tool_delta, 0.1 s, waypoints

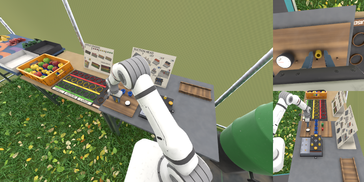R -168 709 494, 0 100 0, -92 0 40, 33. Base. Camera 737, 0 77 64, 100 0 0

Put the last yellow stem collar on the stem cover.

R501500499500501500467 B499500500
